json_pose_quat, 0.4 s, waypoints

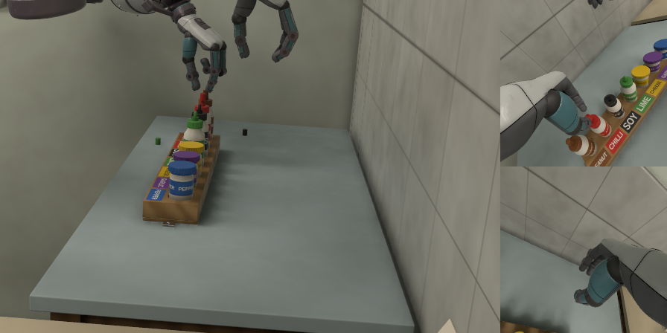R 778 68 337, 0 0 -100, 100 3 0, 46, tips 21 24 153, 34 91 154, 9 91 154. L 590 352 201, 2 -2 -100, -97 24 -3, 6, tips 21 -39 153, 24 -76 155, 9 -54 93. Base. Camera 1040 -1432 554, -17 94 -29, 98 20 7
{"right": {"position": [0.778, 0.068, 0.337], "rotation": [0.000, 0.698, 0.716, 0.001], "gripper": 0.046, "thumb": [0.021, 0.024, 0.153], "index": [0.034, 0.091, 0.154], "middle": [0.009, 0.091, 0.154]}, "left": {"position": [0.590, 0.352, 0.201], "rotation": [0.004, -0.617, 0.787, -0.015], "gripper": 0.006, "thumb": [0.021, -0.039, 0.153], "index": [0.024, -0.076, 0.155], "middle": [0.009, -0.054, 0.093]}, "base": [0.000, 0.000, 0.000]}

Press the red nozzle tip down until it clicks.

{"left": {"position": [0.590, 0.352, 0.202], "rotation": [0.003, -0.617, 0.787, -0.015], "gripper": 0.000, "thumb": [0.022, -0.045, 0.153], "index": [0.025, -0.067, 0.155]}}
